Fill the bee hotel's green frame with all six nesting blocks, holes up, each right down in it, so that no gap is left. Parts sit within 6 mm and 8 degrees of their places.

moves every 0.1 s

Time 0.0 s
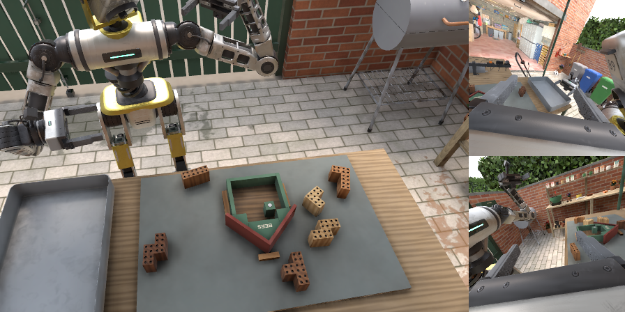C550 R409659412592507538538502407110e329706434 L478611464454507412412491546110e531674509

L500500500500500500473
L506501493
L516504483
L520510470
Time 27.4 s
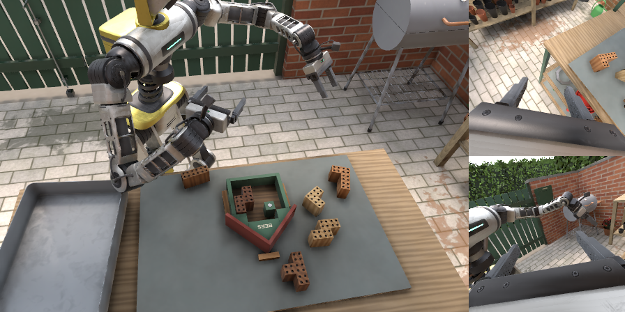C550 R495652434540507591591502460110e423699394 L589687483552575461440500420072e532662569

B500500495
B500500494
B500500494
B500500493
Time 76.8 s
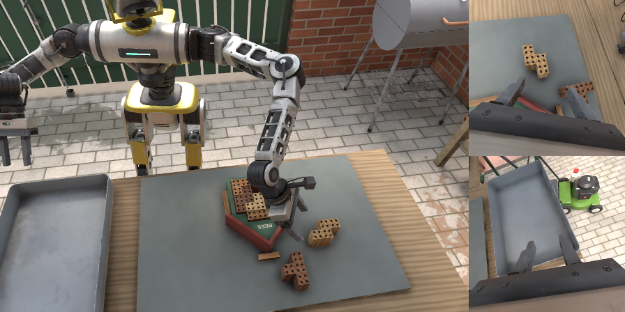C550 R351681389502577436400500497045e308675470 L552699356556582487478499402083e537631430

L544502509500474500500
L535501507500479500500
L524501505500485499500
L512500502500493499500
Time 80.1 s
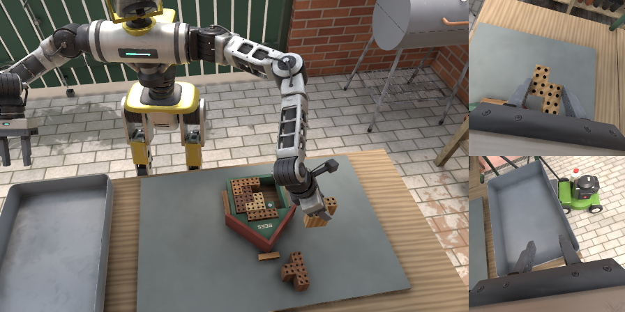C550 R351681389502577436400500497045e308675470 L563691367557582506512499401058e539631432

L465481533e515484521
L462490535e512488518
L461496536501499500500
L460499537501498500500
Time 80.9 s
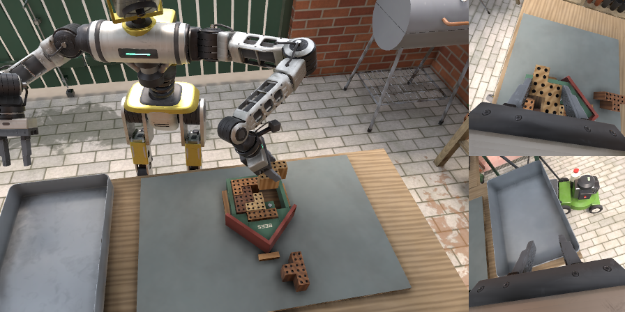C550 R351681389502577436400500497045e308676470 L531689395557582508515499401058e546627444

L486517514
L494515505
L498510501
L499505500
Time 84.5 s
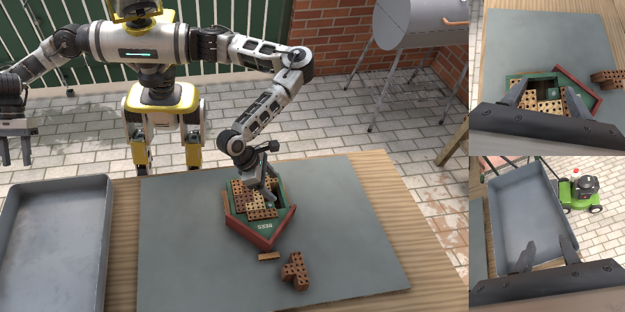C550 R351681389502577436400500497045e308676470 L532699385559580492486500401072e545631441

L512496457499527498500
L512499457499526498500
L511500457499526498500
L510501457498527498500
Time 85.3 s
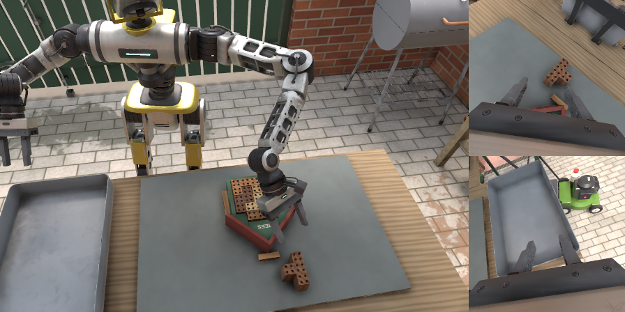C550 R351681389502577436400500497045e308676470 L543698347538575446418500443072e546634441

L508502458498526499500
L508502459497526500500
L507502462497525500500
L506501469497520500500
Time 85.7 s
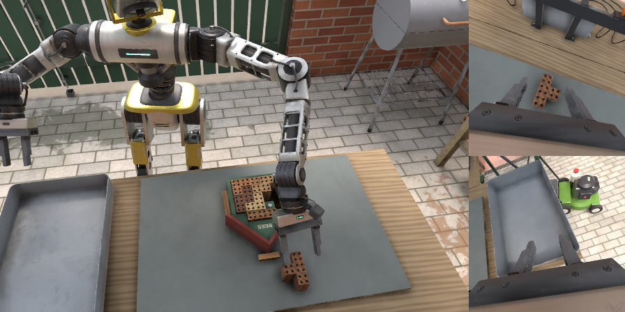C550 R351681389502577436400500497045e308676470 L547699330517573434403500476072e543637436

L504500477498515500500
L502500488499508500500
L501500496499503500500
hold
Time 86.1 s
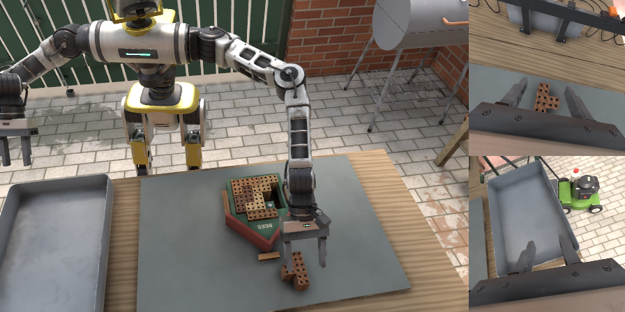C550 R351681389502577436400500497045e308676470 L547699326509572431401500486072e540640433

hold
L501511495500500500480
L501520491
L500525491
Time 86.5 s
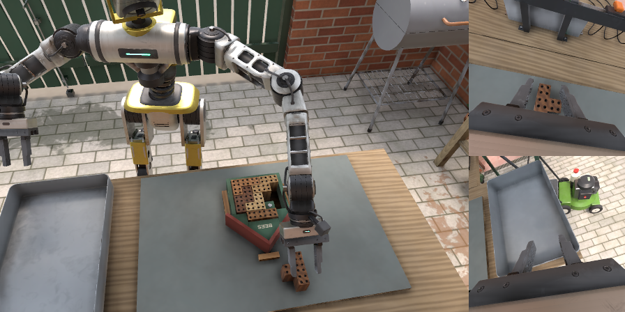C550 R351681389502577436400500497045e308676470 L548704323509572431401500486052e538643431

L501522494
L501517497
L500512499
L499509500
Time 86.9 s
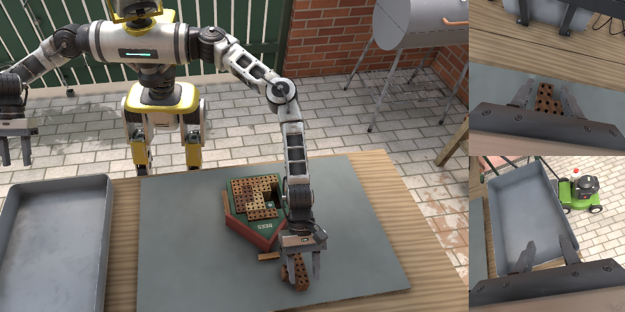C550 R351681389502577436400500497045e308676470 L548711322509572431401500486052e535648428

L500506500
hold
L500500500
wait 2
L500500500500500500460
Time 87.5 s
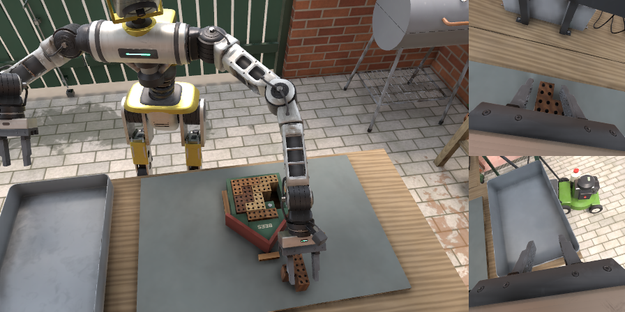C550 R351681389502577436400500497045e308676470 L548712322510572431401500486052e535649428

L500500500500500500460
L500500500500500500460
L500500500500500500490
L501496500500500500490
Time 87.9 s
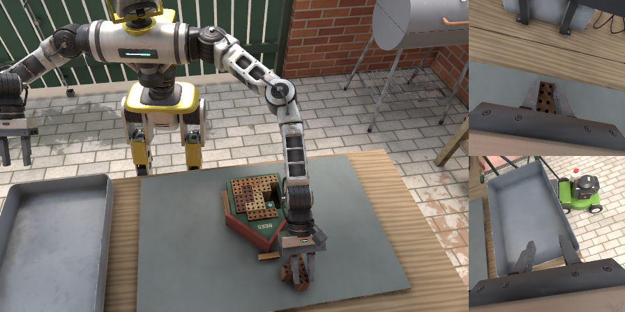C550 R351681389502577436400500497045e308676470 L548712322509572431401500486028e535649428

L500489500500500500490
L500476502
L499463506e512473510
L497455515e519469520
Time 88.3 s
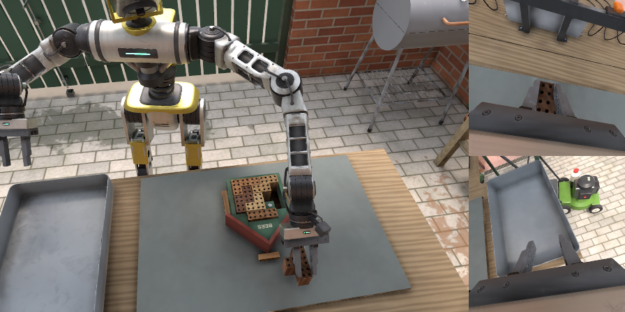C550 R351681389502577436400500497045e308675471 L548703323510572431401500486028e538643430

L495457527500499500500e525471530
L494467539
L493476546
L492486550
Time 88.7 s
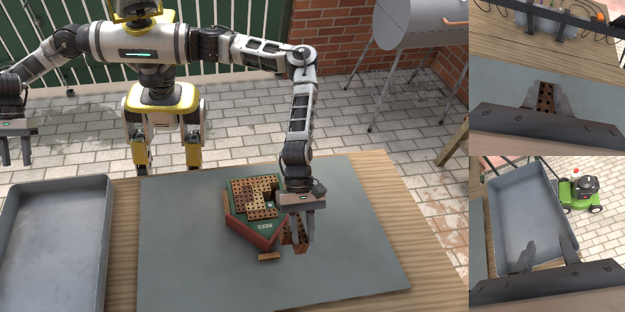C550 R351681389502577436400500497045e308676470 L545688338510571431401500485028e549634446

L491494552
L491498553
L491500554501499500500
L491503553
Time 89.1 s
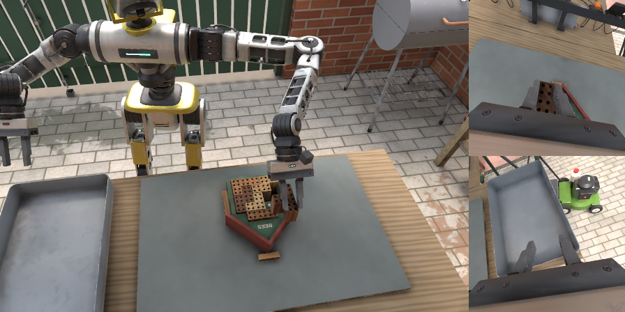C550 R351681389502577436400500497045e308676470 L541686363511571431401500484028e557638467

L491506550
L493511541
L496515526
L498516513
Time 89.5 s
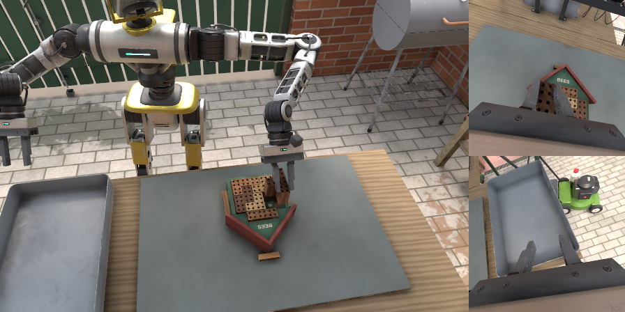C550 R351681389502577436400500497045e308676470 L538691378511572431401500484028e559645482

L499513505
L500507501
L500503500
hold
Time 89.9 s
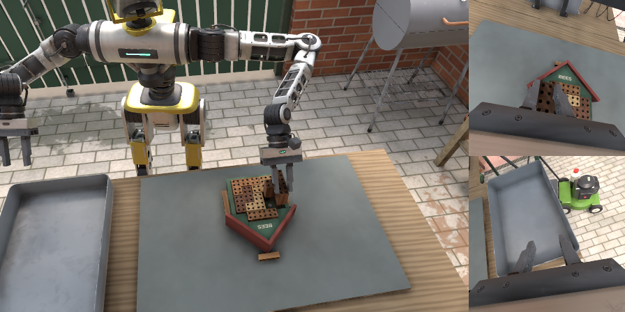C550 R351681389502577436400500497045e308676470 L538694378511572431401500484028e559645482

hold
L500502500
L499504500
L499506500
L499509500
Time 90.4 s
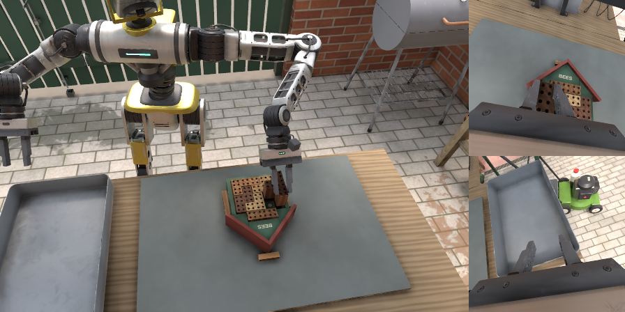C550 R351681389502577436400500497045e308676470 L537696378511572431401500484028e559645482

L500514500
L500518500
L500521501
L500522501
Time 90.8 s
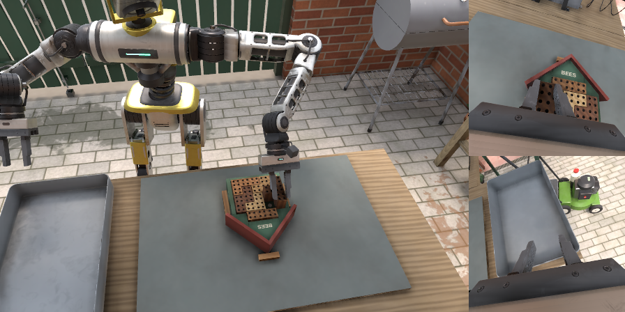C550 R351681389502577436400500497045e308676470 L537703378511572431401500484028e559644480

L500519500
L500515500
L500510500
L500506500
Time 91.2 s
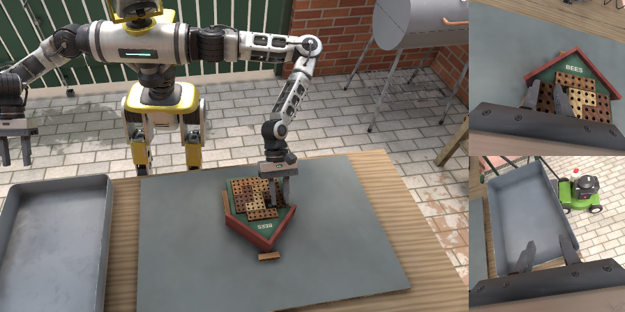C550 R351681389502577436400500497045e308676470 L537710378511572431401500484028e559644478

hold
hold
L500501501500500500515
hold
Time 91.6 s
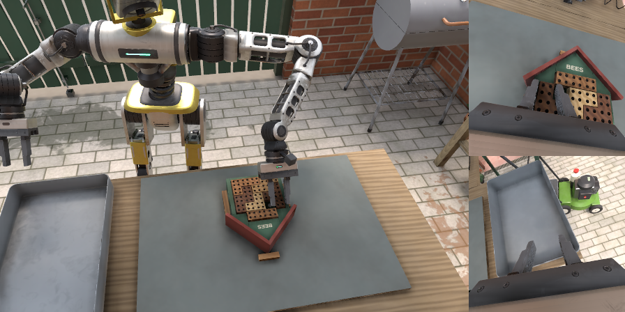C550 R351681389502577436400500497045e308676470 L537710378511572431401500484043e559644477

hold
hold
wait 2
L500494499
L500486500
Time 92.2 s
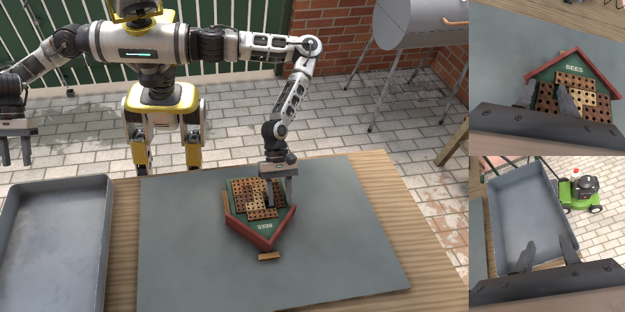C550 R351681389502577436400500497045e308676470 L537710378511572431401500484043e559644478

L498474502
L495464505
L490460511
L484460517
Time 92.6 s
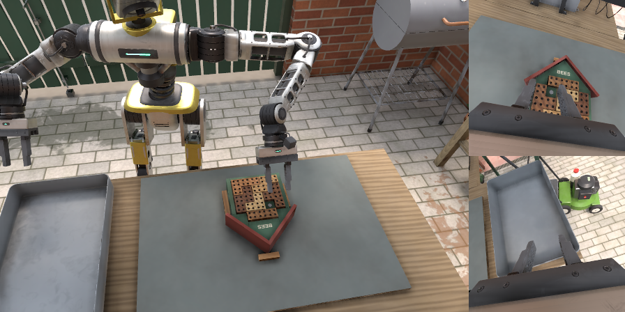C550 R351681389502577436400500497045e308676470 L535696381511572431401500484043e559645483

L478465523
L476470526
L479479523
L485488516
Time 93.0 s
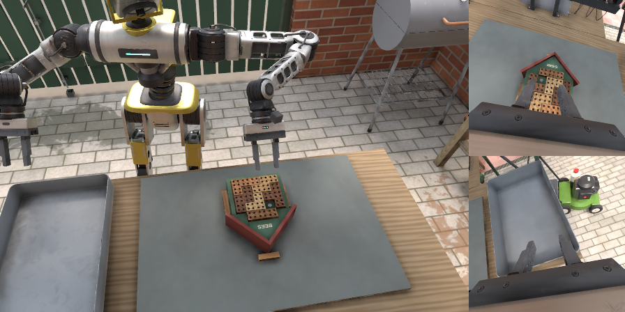C550 R351681389502577436400500497045e308676470 L525682392511572431401500484043e558646490

L492495508
hold
hold
hold
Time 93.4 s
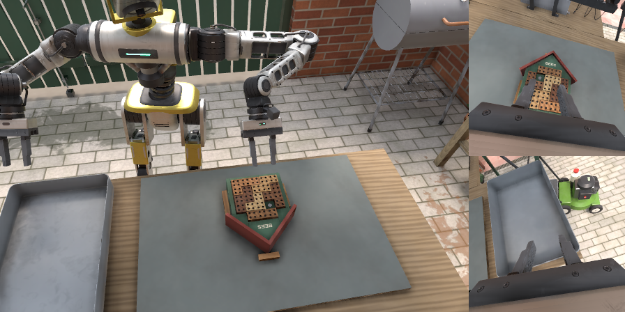C550 R351681389502577436400500497045e308676470 L524682393511572431401500484043e558647490

hold
hold
hold
hold
